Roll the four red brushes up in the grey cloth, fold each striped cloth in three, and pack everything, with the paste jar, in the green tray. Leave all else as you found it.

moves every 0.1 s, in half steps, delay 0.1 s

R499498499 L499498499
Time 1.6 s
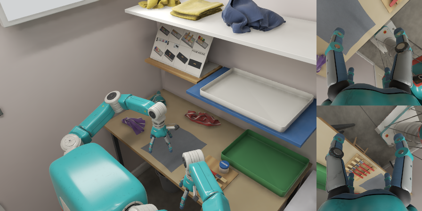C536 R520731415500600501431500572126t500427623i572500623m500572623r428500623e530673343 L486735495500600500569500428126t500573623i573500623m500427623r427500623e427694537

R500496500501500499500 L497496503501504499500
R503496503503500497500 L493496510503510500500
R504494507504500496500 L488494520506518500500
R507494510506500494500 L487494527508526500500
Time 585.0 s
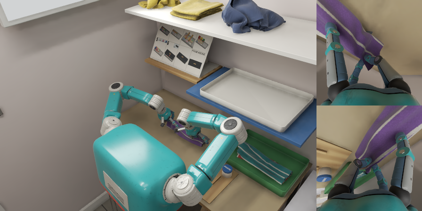C536 R535754527532590530568456559000t500499623i575500622m500512624r425500622e566687460 L498755565532590530429544446000t500493619i585500617m500480622r425500622e419711589

hold
hold
B500500499
B500500490
B500500474
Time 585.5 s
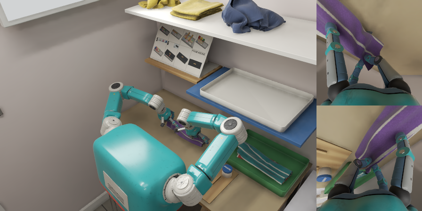C536 R535754527532590530568456559000t500499623i575500622m500512624r425500622e566687459 L498755565532590530429544446000t500493619i585500617m500480622r425500622e420711589

R500496497 L500496497 B500500456
B500498444
R501498499 L503498500 B500497439
B500495440
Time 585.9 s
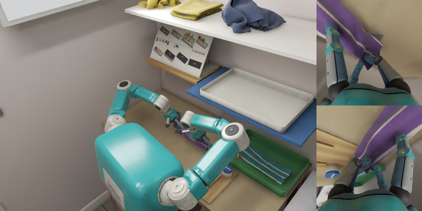C536 R544753517535590526575456549000t500499623i575500622m500512624r425500622e565687444 L512755559536590526422544456000t500493619i585500617m500480622r425500622e442711594

B500492448
B500490463
B500488480
hold
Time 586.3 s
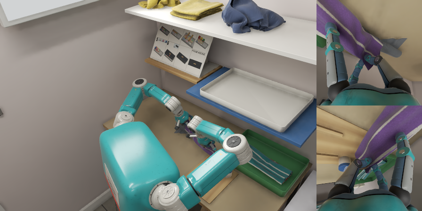C536 R552754506538590521581457539000t500499623i575500622m500512624r425500622e563687432 L526755552539590521417544467000t500493619i585500617m500480622r425500622e457711596

R494496500 L493496498
hold
hold
hold
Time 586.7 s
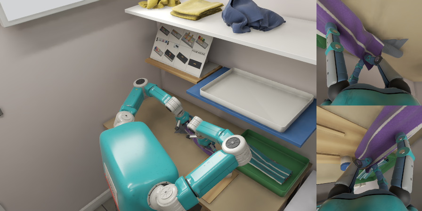C536 R551754505539590520581456538000t500499623i575500622m500512624r425500622e563687432 L525755552540590520417544467000t500493619i585500617m500480622r425500622e457711596

L499496499
hold
hold
B500500500
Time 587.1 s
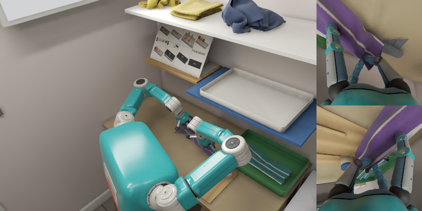C536 R551754505539590520582456538000t500499623i575500622m500512624r425500622e562687432 L526755551540590520417544467000t500493619i585500617m500480622r425500622e457711596

hold
hold
L499498501
R500500503
